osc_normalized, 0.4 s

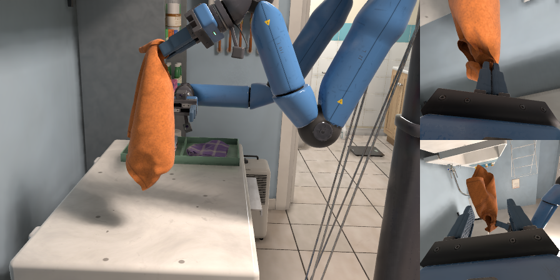R 560 -40 216, 0 100 -9, -100 0 0, 66. L 559 203 421, 85 0 -53, 26 87 41, 6. Base. Camera 433 1150 502, 3 -96 -29, -100 -4 2

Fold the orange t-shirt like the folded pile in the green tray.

[0.000, 0.000, 0.000, 0.000, 0.000, 0.000, -0.40, 0.003, -0.001, -0.002, 0.340, -0.004, -0.209, 0.91, 0.000, 0.000, 0.000]
